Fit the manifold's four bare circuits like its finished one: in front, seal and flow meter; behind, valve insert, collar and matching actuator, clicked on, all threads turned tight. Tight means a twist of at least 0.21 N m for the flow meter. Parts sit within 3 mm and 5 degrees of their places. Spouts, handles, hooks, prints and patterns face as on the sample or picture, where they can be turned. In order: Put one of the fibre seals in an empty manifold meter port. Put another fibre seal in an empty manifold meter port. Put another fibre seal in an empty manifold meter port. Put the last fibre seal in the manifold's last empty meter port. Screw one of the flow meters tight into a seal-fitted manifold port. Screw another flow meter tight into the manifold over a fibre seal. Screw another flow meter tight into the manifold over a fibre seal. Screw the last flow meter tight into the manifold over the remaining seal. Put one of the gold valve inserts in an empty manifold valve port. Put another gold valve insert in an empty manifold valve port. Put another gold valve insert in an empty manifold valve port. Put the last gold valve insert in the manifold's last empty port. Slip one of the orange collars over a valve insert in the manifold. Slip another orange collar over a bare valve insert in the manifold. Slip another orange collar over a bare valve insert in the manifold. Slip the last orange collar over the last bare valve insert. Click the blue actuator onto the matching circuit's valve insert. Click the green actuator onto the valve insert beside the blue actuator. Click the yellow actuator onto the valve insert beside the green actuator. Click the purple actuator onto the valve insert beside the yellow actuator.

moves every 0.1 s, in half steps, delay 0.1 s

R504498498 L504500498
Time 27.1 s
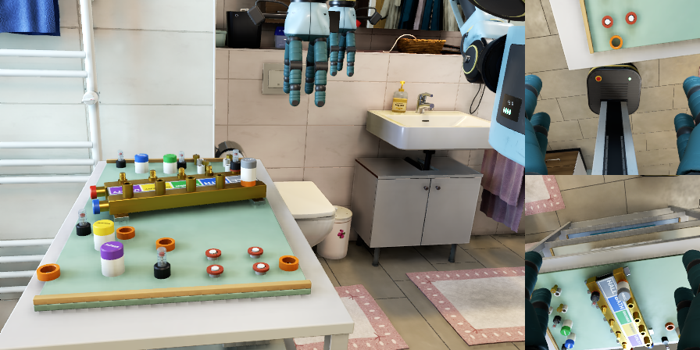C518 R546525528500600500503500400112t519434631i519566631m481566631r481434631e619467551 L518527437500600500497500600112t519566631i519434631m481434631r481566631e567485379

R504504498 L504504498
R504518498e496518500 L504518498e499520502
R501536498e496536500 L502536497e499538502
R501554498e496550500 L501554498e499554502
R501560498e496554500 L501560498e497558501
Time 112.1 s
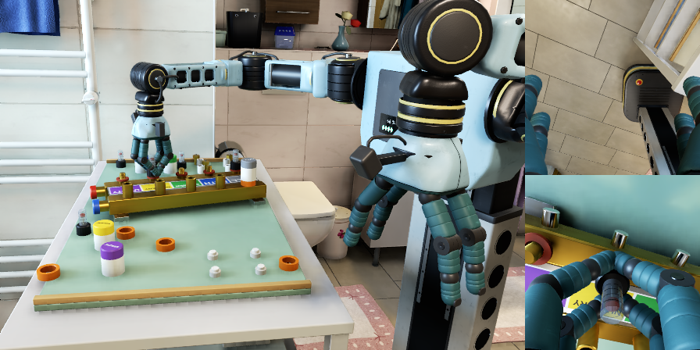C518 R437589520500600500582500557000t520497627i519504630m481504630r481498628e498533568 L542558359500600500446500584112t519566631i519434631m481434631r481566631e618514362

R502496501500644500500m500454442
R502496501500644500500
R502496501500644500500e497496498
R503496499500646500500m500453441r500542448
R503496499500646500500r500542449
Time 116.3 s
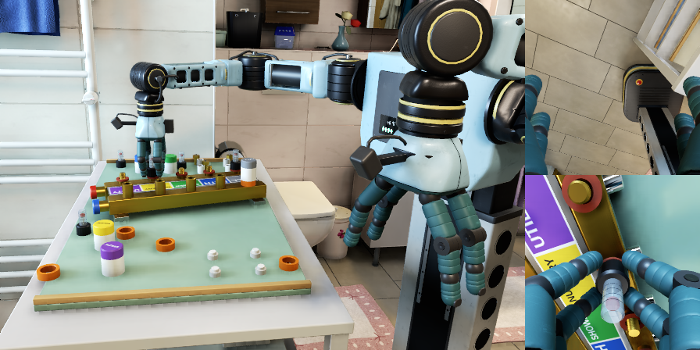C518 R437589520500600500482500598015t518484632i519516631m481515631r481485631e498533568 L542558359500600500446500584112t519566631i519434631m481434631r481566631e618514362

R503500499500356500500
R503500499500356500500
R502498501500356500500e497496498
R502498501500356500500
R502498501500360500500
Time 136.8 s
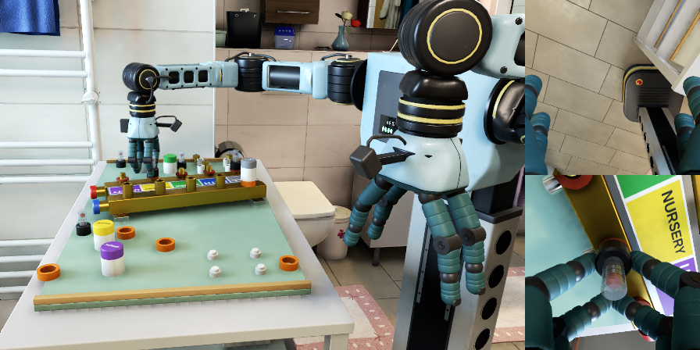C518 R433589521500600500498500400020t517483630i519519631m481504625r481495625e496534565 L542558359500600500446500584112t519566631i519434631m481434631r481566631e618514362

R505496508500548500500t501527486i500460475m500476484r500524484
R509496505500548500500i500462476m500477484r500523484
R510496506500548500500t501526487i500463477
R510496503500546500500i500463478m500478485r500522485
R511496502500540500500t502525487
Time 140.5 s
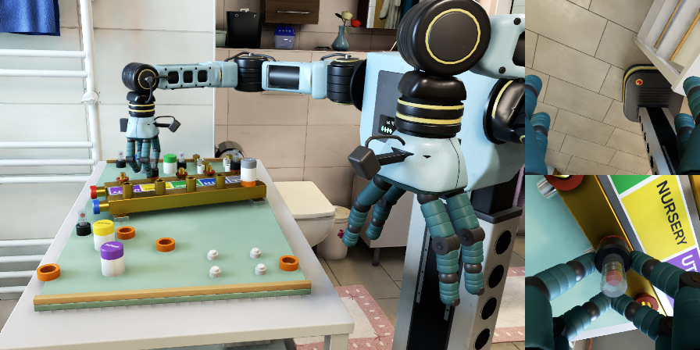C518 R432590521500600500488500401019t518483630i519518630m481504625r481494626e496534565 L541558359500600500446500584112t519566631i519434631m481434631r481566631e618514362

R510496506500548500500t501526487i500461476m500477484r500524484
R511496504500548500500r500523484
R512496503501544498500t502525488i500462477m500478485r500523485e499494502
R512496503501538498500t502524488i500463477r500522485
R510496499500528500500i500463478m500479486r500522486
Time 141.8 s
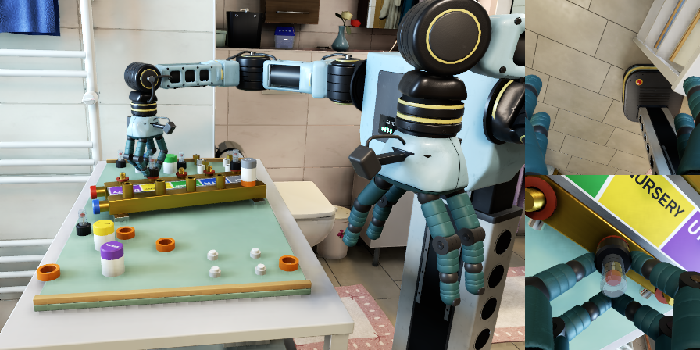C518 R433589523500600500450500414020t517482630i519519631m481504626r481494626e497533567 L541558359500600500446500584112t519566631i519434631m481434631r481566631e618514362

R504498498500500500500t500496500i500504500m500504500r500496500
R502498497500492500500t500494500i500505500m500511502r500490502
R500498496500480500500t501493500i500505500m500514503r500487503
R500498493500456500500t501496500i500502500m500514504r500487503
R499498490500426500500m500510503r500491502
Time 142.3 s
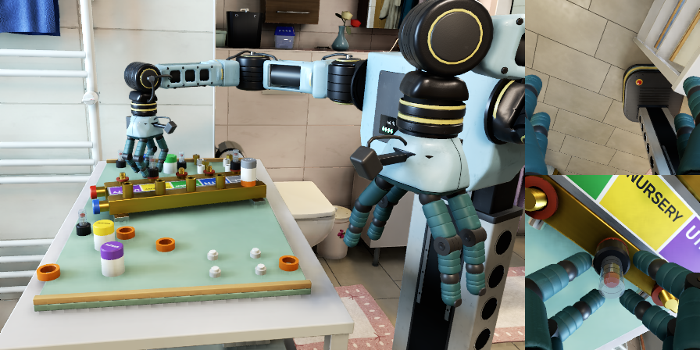C518 R433589522500600500455500411034t518475630i519525631m481516628r481483629e496533566 L542558359500600500446500584112t519566631i519434631m481434631r481566631e618514362

R498498487500414500500t500501501m500507502r500494502
R500498488499422502500
R502500492501446503500
R503500495502470501500
Rr500499500
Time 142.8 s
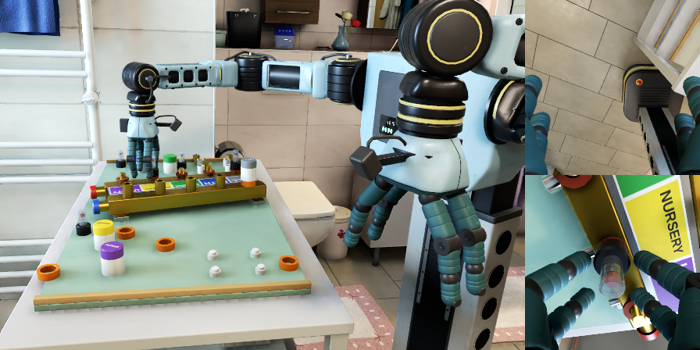C518 R433589520500600500504500400034t518475631i519525631m481525631r481476631e496534565 L542559359500600500446500584112t519566631i519434631m481434631r481566631e618514362

R503498499500496500500
hold
hold
Rt500506500i500495500m500496501r500505500
hold
Rt500506499i500495500m500496500
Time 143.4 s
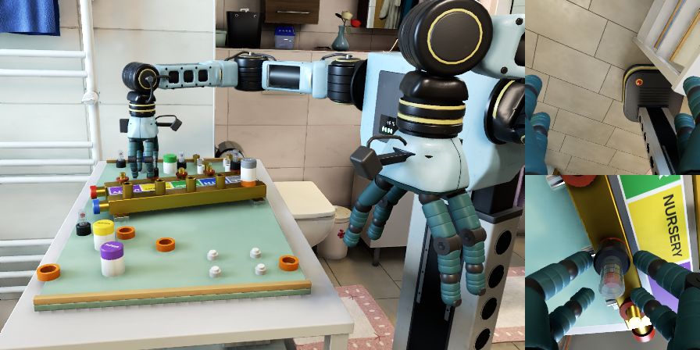C518 R433589520500600500507500400029t518478631i519523631m481523631r481477631e495534565 L542558359500600500446500584112t519566631i519434631m481434631r481566631e618514362

Rt500501500i500495500m500495500r500505500
Ri500500501m500494500r500505500
R502498501500502500500t500508498i500489497m500489497r500510497
R501498503500512500500t500524489i500467483m500469483r500531484
R502498504500524500500t500535479i500453465m500457466r500543467
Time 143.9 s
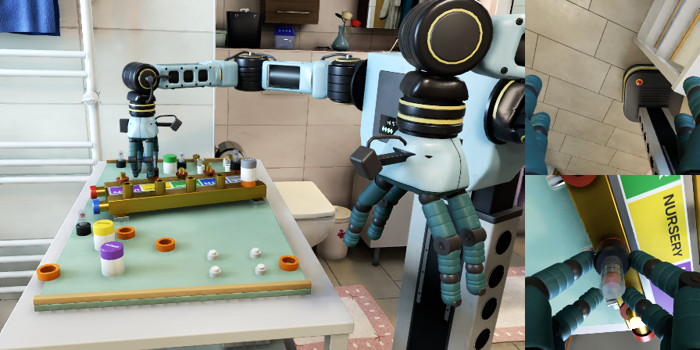C518 R433589520500600500506500400023t518481631i519520631m481514630r481486630e495534565 L542558359500600500446500584112t519566631i519434631m481434631r481566631e618514362

R503498507500534500500t500532481i500455468m500467474r500533474
R503498507500542500500t501528485i500459473m500476482r500524482
R503498507500546500500t501525487i500461476m500478485r500522485
R505498508500548500500t502524488i500463477m500479486r500521486
R509496505500548500500i500464479m500480487r500520487
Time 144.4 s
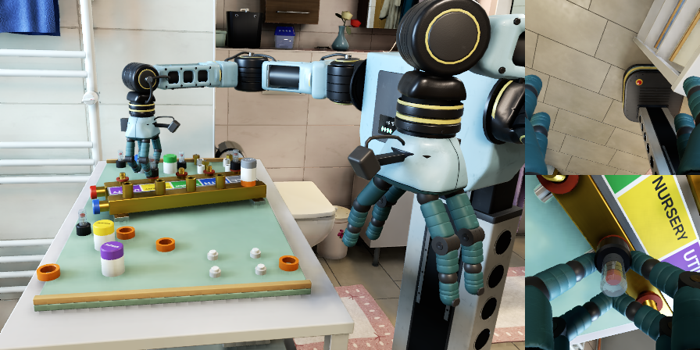C518 R432589522500600500481500402019t517483630i519518631m481505626r481495626e496534565 L541558359500600500446500584112t519566631i519434631m481434631r481566631e618514362

R510496506500548500500t501523489i500465479m500481487
R511496504500544500500m500481488r500519488
R511496502500540500500
Rt502522490i499465480
R504496500500516500500
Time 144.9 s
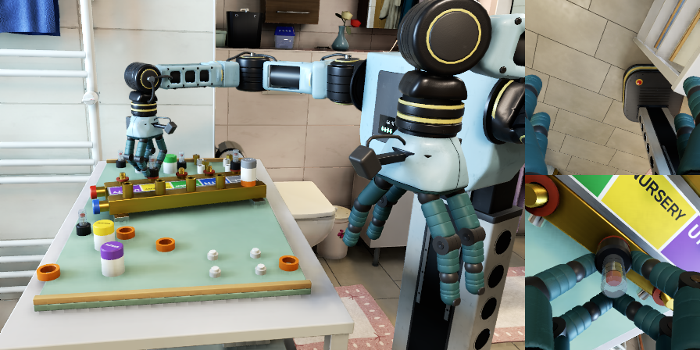C518 R433589523500600500452500412020t517483630i519519631m481505626r481495626e497534567 L542558359500600500446500584112t519566631i519434631m481434631r481566631e618514362

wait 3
Rt501517493i499473487m500486492r500514492
R504496498500500500500t500506498i500490497m500495498r500505498
Rt500499500i500501500m500501500r500499500
R504496498500498500500t500497500i500503500m500503500r500497500
R502498497500488500500t500496500i500505500m500505500r500495500
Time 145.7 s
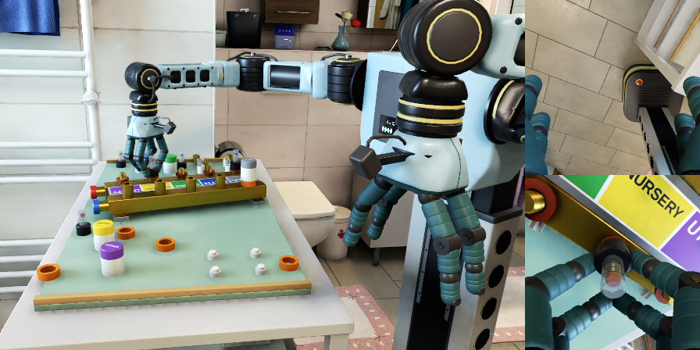C518 R433589523500600500449500414022t517481630i519520631m481506627r481494627e497534567 L542558359500600500446500584112t519566631i519434631m481434631r481566631e618514362

R500498496500470500500t501493500i500506499m500512502r500488502
R498498492500440500500t502493501i500504500m500514504r500486504e492494490
R498498487500414500500t501497501i500502500m500513504r500487504
R499498486500414500500
R502500489500432500500m500505501r500495501
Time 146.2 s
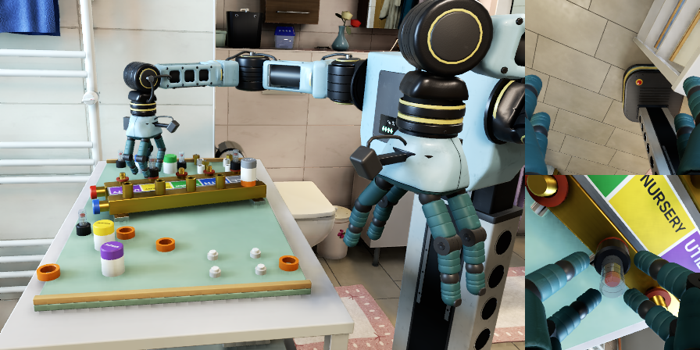C518 R433589522500600500476500403036t518473631i519526631m481520630r481480630e496533566 L542558359500600500446500584112t519566631i519434631m481434631r481566631e618514362

R501498494500458500500t500501500
Rm500502500
Rr500499500
hold
hold
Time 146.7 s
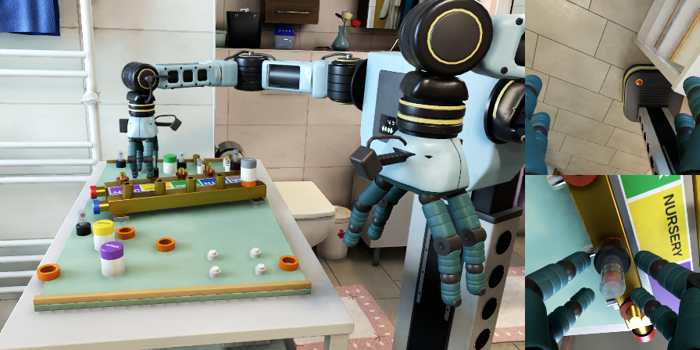C518 R433589520500600500507500400035t518475631i519526631m481525631r481475631e495533564 L542558359500600500446500584112t519566631i519434631m481434631r481566631e618514362

Rt500505500i500495500m500496500r500504500
Ri500490500
Rt500505500i500496500r500504500
Rt500505500i500495500m500496500r500504500
Rt500501500i500501500m500496501r500504501
R503500502499502502500r500504501
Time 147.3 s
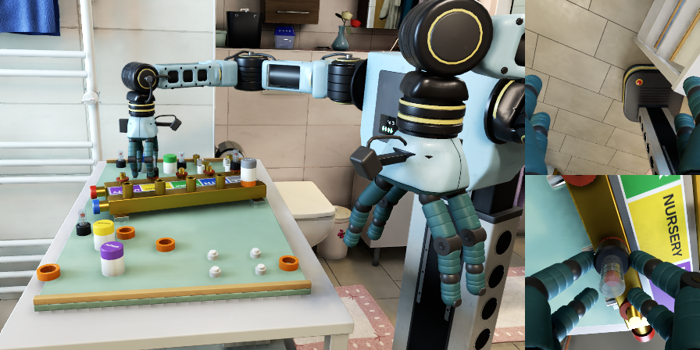C518 R433589520500600500507500400025t518480631i519521631m481521631r481479631e495533564 L542558359500600500446500584112t519566631i519434631m481434631r481566631e618514362

R503500502499512502500t500502499i500498499m500499500r500501500
R502500504502524501500t500519493i500473489m500477489r500523489
R501498505502534501500t501532483i500456472m500459472r500540472
R503498507500542500500t501531483i500456471r500538473
R505498508500546500500t501531483i500456471m500473480r500528480
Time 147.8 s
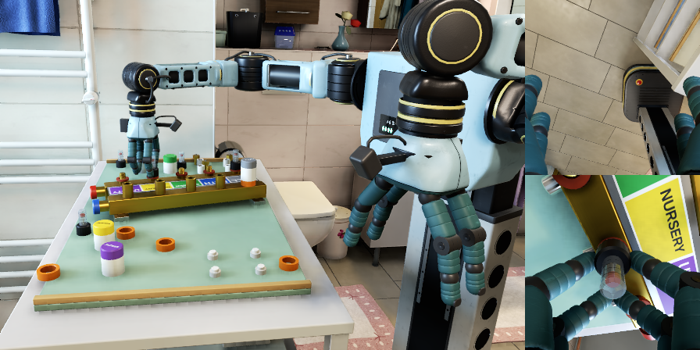C518 R433589521500600500497500400021t518482631i519519631m481505626r481495626e496533565 L542558359500600500446500584112t519566631i519434631m481434631r481566631e618514362

R508498507500548500500t501529485i500458473m500475482r500526482
R510496506500548500500t501527486i500460475m500476484r500524484
R511496504500548500500t501526488i500462478m500478486r500522486
R512496503500544500500t501524489i500464480m500480488r500520487
R511496502500538500500t501523489i500465480m500481488r500519488
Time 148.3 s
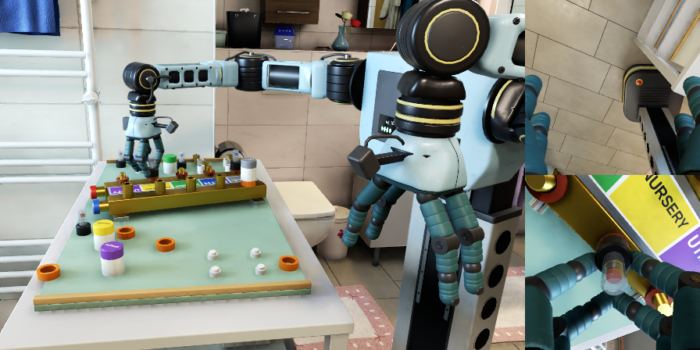C518 R432589523499600500465500406019t517483630i519519631m481505626r481495626e496533566 L541558359500600500446500584112t519566631i519434631m481434631r481566631e618514362

R509498501500526500500t501522490i500466482m500482489r500517489
R504498500t501521491i500468484m500484491r500516491
hold
Ri499469484m500485491r500515491
Rt502520492i499469485m500485492r500515492
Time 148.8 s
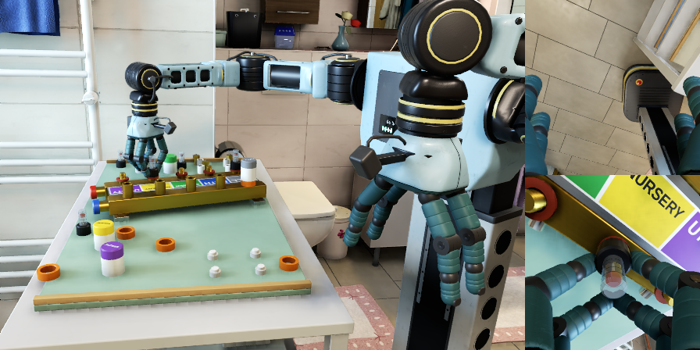C518 R433589523499600500450500414020t517483630i519519631m481506626r481495626e497534567 L542558359500600500446500584112t519566631i519434631m481434631r481566631e618514362

Ri499470485m500486492r500514492
Rt501510496i500484494m500493496r500507496
Rt499500500i500501500m500500499r500500499
Rt500498500i500502500m500502500r500498500
Rt500496500i500504500m500504500r500496500
R501498498500494500500t501493500i500506500m500511502r500489502
R502498497500480500500t501492500i500506500m500513503r500486503
R500498493500456500500t501497500i500503500m500513503r500487503
R500498488500424500500m500509503r500490503
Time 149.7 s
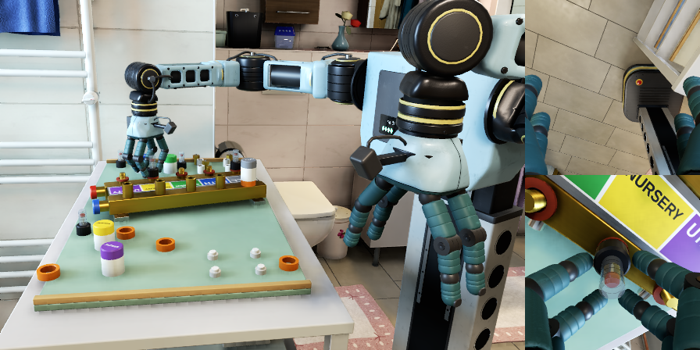C518 R433589523500600500453500412034t517475631i519525631m481515628r481485628e497534566 L542558359500600500446500584112t519566631i519434631m481434631r481566631e618514362

R498498487500414500500i500499500m500506502
R500498488500422500500r500496501
R501500491500446500500
R503500495500470500500
Rm500501500
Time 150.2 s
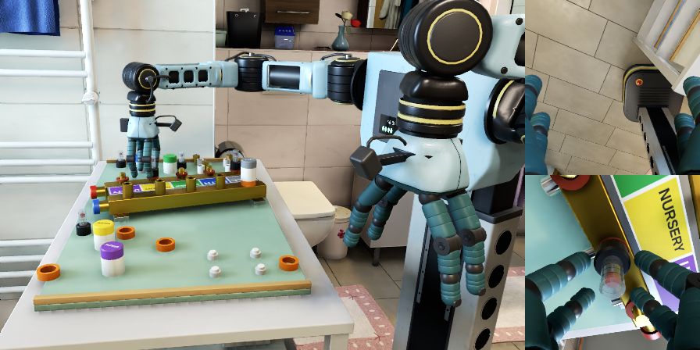C518 R433589520500600500501500400035t518475631i519526631m481524631r481475631e496534565 L542559359500600500446500584112t519566631i519434631m481434631r481566631e618514362

R503498499
hold
hold
Rt501509500i500495500m500495500r500504500
hold
Rt500504500i500495500r500504500
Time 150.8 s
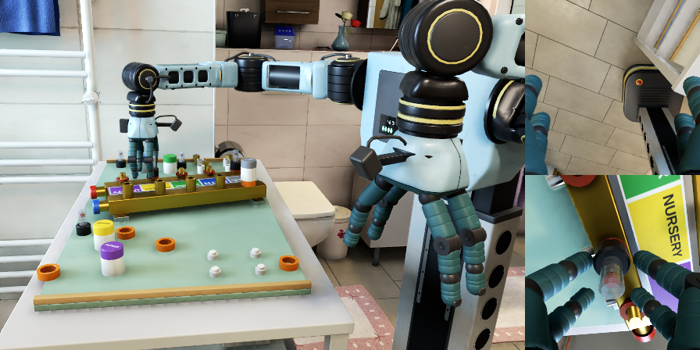C518 R433589520500600500507500400029t518479631i519524631m481523631r481476631e495534565 L542558359500600500446500584112t519566631i519434631m481434631r481566631e618514362

Rt500498500i500495500m500495500r500504500
Ri500499500m500496500r500504500
R503498499500502500500m500496500r500504500
R502498504500510500500t500508498i500488496m500490497r500510497
R501498505500522500500t500526489i500463480m500467481r500533481
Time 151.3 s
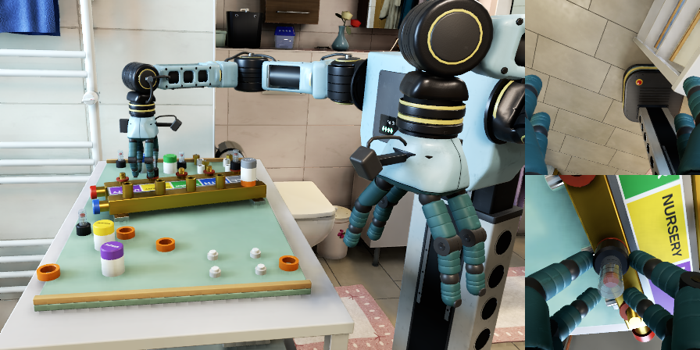C518 R433589520500600500506500400027t519478631i519521631m481517631r481482631e495534565 L542559359500600500446500584112t519566631i519434631m481434631r481566631e618514362

R502498508500534500500t500538477i500449458m500453459r500547460e499494502
R502498508500542500500t500538475i500449454
R504498509500546500500t501534479i500451460m500467471r500533472
R507496509500548500500t501531482i500454464m500470474r500530475
R510496506502548501500t501529484i500455467m500471476r500529477
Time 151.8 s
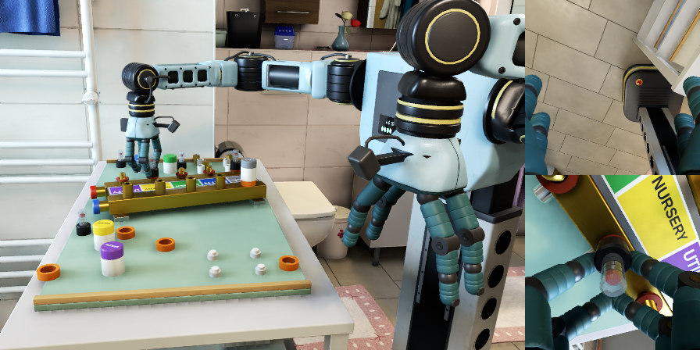C518 R432590522500600500481500402019t518483629i519518630m481504626r481495625e496533565 L541559359500600500446500584112t519566631i519434631m481434631r481566631e618514362

R511496504502546501500t501528485i500456468m500471477r500529478
R511496504500544500500m500472478r500528479
R510496503500538500500t502528485
R506496501500528500500
hold
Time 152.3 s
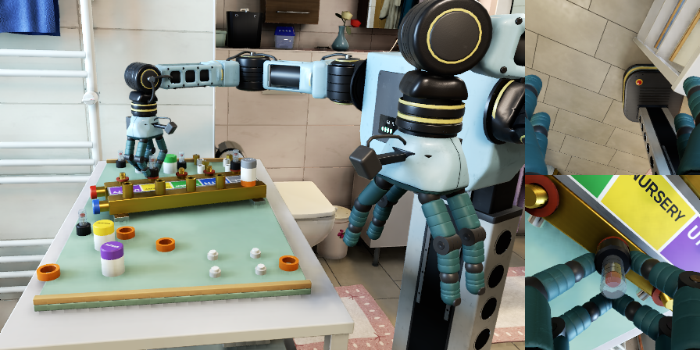C518 R433589523500600500452500412019t518483629i519518631m481504626r481495626e497533567 L542558359500600500446500584112t519566631i519434631m481434631r481566631e618514362

Rt501527486m500473479
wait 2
Rt501521490i499464479m500478485r500522485
Rt500507498i500487495m500492496r500508496
Rt500499500i500501500m500501500r500499500
R503496499500498500500t500497500i500503500m500503500r500497500
R503498499500488500500t500496500i500505500m500504500r500496500
R501498498500478500500t501494501i500505500m500513503r500488503
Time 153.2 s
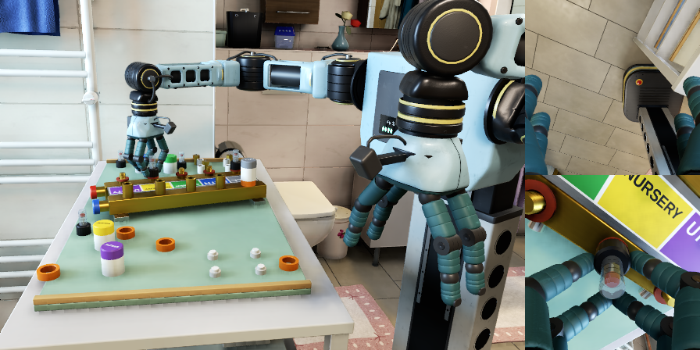C518 R433589523500600500450500413025t517479630i519521631m481507626r481492626e497533567 L542558359500600500446500584112t519566631i519434631m481434631r481566631e618514362

R500498496500466500500t501494501m500515504r500487504
R499498495500460500500t501498501m500514504r500487504
R500498493500458500500m500509502
R501500494500464500500m500505501r500495501
R502498497500476500500m500503501r500497501
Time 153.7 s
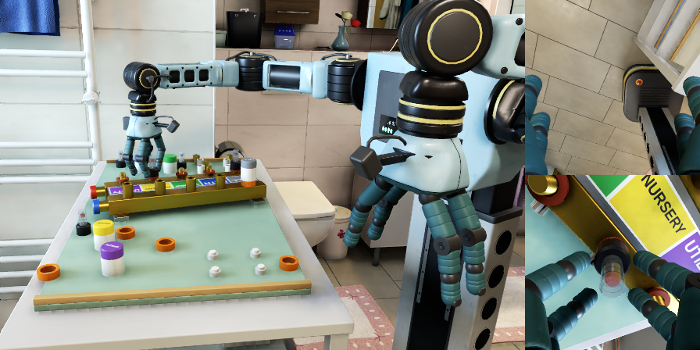C518 R433589522500600500473500404034t519475631i519525631m481523630r481478630e496534566 L542558359500600500446500584112t519566631i519434631m481434631r481566631e618514362

hold
hold
R503498499500498500500r500499500
hold
hold
Rt500504500i500495500m500495500r500505500
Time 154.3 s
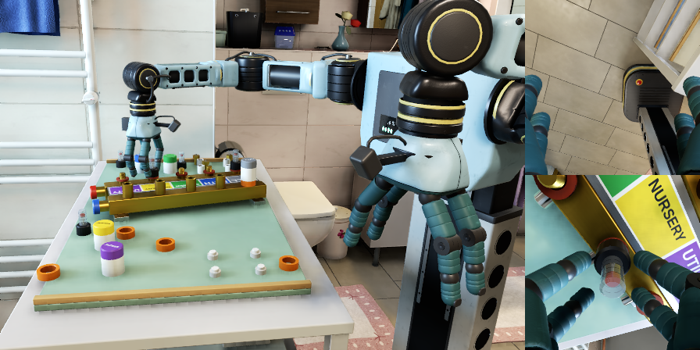C518 R433589521500600500481500402034t519475631i519525631m481525631r481475631e496534565 L542558359500600500446500584112t519566631i519434631m481434631r481566631e618514362

R502500501
Rt500504500m500495500
Rt500504500i500495500m500495500r500505500
Rt500499500i500501500m500495500r500505500
R502498501502502501500t500508498i500487496m500487496r500513496
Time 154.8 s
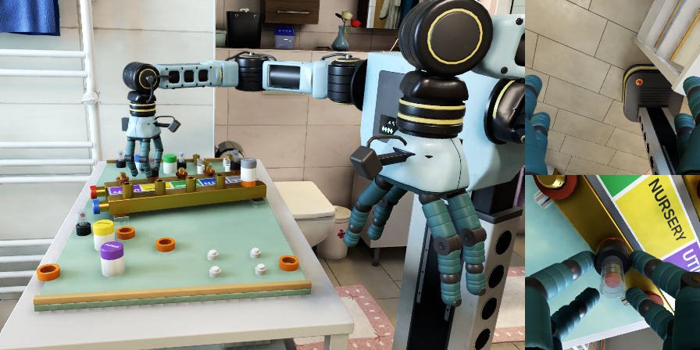C518 R433589521500600500481500402025t519479631i519521631m481519631r481481631e496534565 L542558359500600500446500584112t519566631i519434631m481434631r481566631e618514362

R502498501502510501500t500525488i500463479m500465479r500535480
R502498504500518500500t500537476i500449458m500454458r500546459
R502498504499524502500m500463466r500536466
R504496505499524502500t500534480i500452463m500467472r500533472
R503496502500518500500t500532482i500453465m500468474r500532474
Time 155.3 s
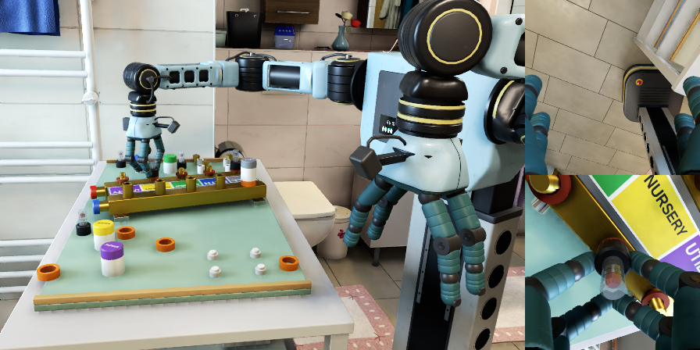C518 R433589522500600500471500404019t518483629i519518630m481504626r481495626e496534566 L542558359500600500446500584112t519566631i519434631m481434631r481566631e618514362

Rt500531483i500454466m500469475r500531475
Rt500530484i500455467m500469476r500530476
Ri500456468m500470476r500529477
Rt501529485i500456470m500471478r500529478
Ri500457470r500528479
R502496501500506500500t501528486i500457471m500472479
R503496502500516500500i500458472r500527480
R503496502500518500500m500473480
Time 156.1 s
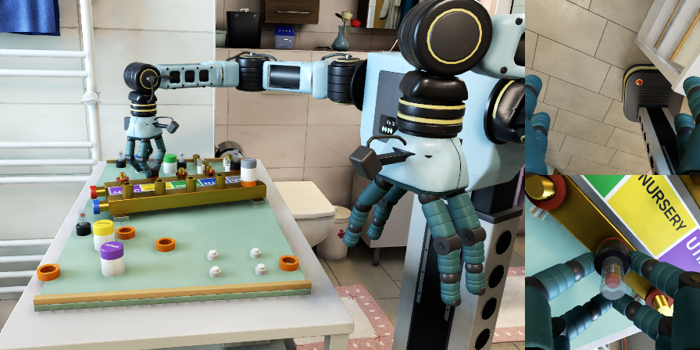C518 R433589522500600500465500406020t518482629i519518630m481505626r481495626e496534566 L542558359500600500446500584112t519566631i519434631m481434631r481566631e618514362

R503496502500514500500t501527486i500459473r500527481
hold
Rm500474481r500526481
hold
hold
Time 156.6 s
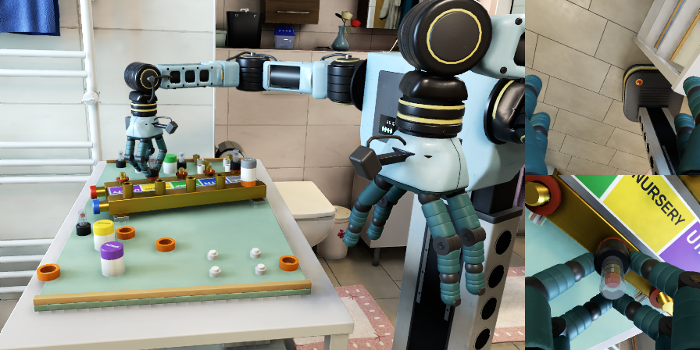C518 R433589522500600500458500409020t518482630i519518630m481505626r481495626e497534566 L542558359500600500446500584112t519566631i519434631m481434631r481566631e618514362

hold
Rt501527487i499460474r500526482
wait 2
R503494502500512500500
R505494503500520500500t501526487i499460474m500475482r500525482
R505494503500518500500t501526488i499460475
R503496502500512500500i499461475m500475483r500525483
Rt501525488i499461475
Ri499461476m500476483r500524483
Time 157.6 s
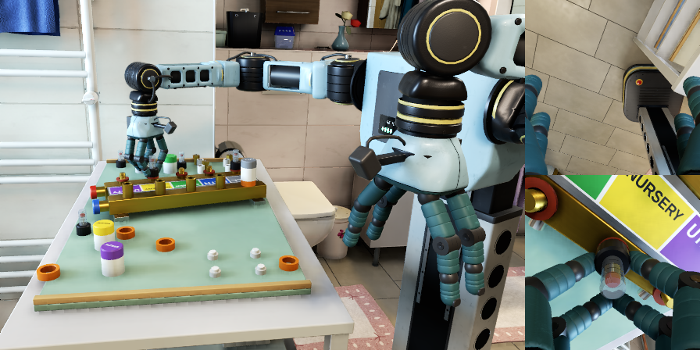C518 R433589523500600500451500413019t518482630i519518630m481505626r481495626e497534567 L541558359500600500446500584112t519566631i519434631m481434631r481566631e618514362

Rt501524489i499462477m500476484r500523484
Ri498463478m500477485r500523485
Rt501513495i499479491m500488493r500512493
Rt501500500i500499500m500500499r500501500
Rt500498500i500502500m500502500r500498500
Rt500496500i500504500m500504500r500496500
R503490499t500494500i500505500m500511502r500489502
R503480499t501493501i500505500m500513503r500487503
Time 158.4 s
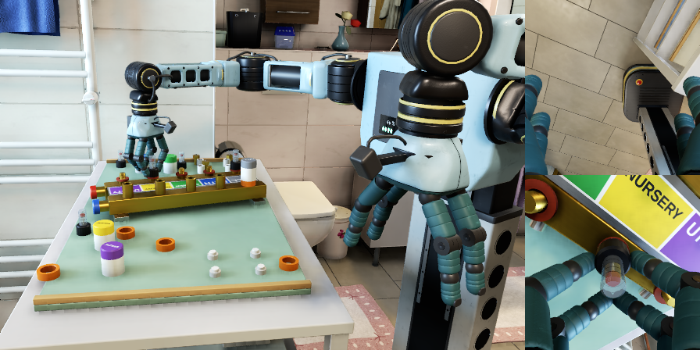C518 R433589523500600500450500413025t518480630i519521631m481508627r481492627e497534567 L542558359500600500446500584112t519566631i519434631m481434631r481566631e618514362

R503462499t501498501i500502500m500513503r500487503
R502440501m500509502r500491502
R503426502t500501500m500506502r500494502
R504422500e494476490
R504432500
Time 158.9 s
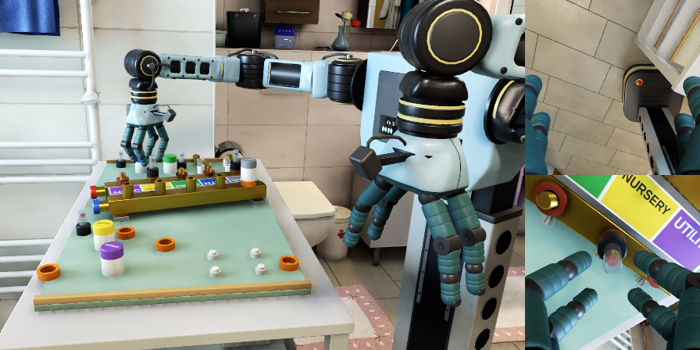C518 R433580523500600500450499414033t518475631i519525631m481522630r481478630e497532567 L542559359500600500446500584112t519566631i519434631m481434631r481566631e618514362

R503448499m500501500r500499500
R503466499m500501500r500499500
R502482501
R502492501
hold
